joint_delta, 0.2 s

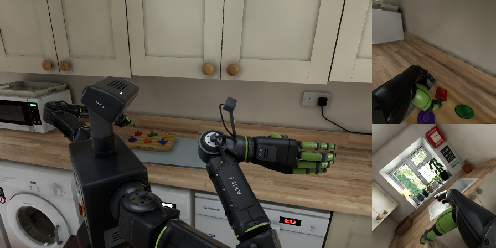R joints 82 70 -31 141 28 -115 134, 402 -375 421, 99 1 -14, 2 -99 14, 96, tips 15 -12 123, 21 106 124, 4 106 125, -13 107 122, -28 104 102. L joints 58 119 -72 109 44 -47 137, 332 703 135, 70 14 -70, 19 -98 0, 30, tips 15 -16 124, 15 -78 125, 6 -44 74, -10 -41 66, -21 -39 59. Torso joints 404. Base. Camera -110 -678 665, 48 80 -35, 86 -52 0

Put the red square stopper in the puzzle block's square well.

L508603494590543526464500t500500500i500500500m500500500r500500500l500500500 B500500500
